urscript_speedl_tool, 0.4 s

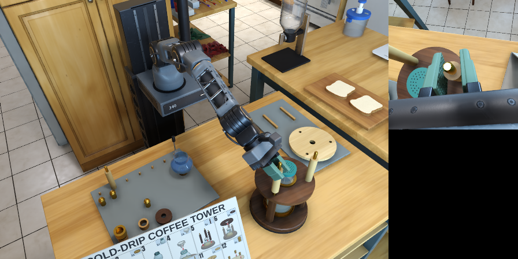R 194 696 542, 61 57 -55, -67 0 -75, 21. Base. Camera 1837, -5 69 72, 100 7 0

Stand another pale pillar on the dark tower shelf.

speedl(in_tool([-0.035, 0.000, 0.025, 0.00, 0.00, 0.00]), a=5)
rq_move(255)
set_base([0.000, 0.000, 0.000])
